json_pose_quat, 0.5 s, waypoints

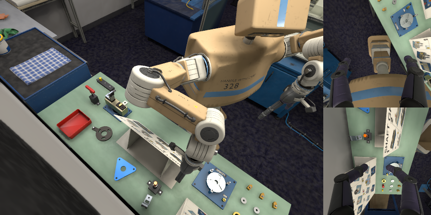R 347 -406 332, -1 -1 -100, -50 87 0, 43, tips 0 -30 145, 0 30 146. L 281 39 416, 0 0 -100, 0 -100 0, 126, tips 0 75 146, 0 -74 147. Base. Camera 467 -594 1004, -51 26 -82, 37 93 6
{"right": {"position": [0.347, -0.406, 0.332], "rotation": [0.005, 0.260, -0.966, 0.001], "gripper": 0.043, "thumb": [0.000, -0.030, 0.145], "index": [0.000, 0.030, 0.146]}, "left": {"position": [0.281, 0.039, 0.416], "rotation": [0.001, -1.000, 0.000, 0.001], "gripper": 0.126, "thumb": [0.000, 0.075, 0.146], "index": [0.000, -0.074, 0.147]}, "base": [0.000, 0.000, 0.000]}

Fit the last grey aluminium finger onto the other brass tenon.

{"base": [0.018, 0.008, 0.000]}
